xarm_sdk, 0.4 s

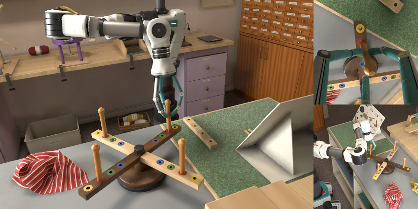R 548 -198 154, 21 0 -98, 98 0 21, 10, tips 0 -12 198, 9 6 198, -10 6 198. Base. Camera 1261 -475 588, -85 28 -46, 34 94 -6
arm.set_servo_cartesian([547.9, -198.5, 153.9, 167.8, 0.3, 90.1])
arm.set_gripper_position(49)
arm.move_thumb(0.0, -11.6, 197.8)
arm.move_index(9.3, 6.0, 197.8)
arm.move_middle(-9.9, 6.2, 197.8)
base.move(0.0, 0.0, 0.0)

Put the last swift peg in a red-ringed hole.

arm.set_servo_cartesian([547.9, -198.7, 181.7, 167.0, -0.1, 90.1])
arm.set_gripper_position(62)
arm.move_thumb(0.0, 3.4, 192.8)
arm.move_index(-16.7, -6.0, 185.8)
arm.move_middle(16.1, -6.8, 185.8)
base.move(0.1, 0.0, 0.0)
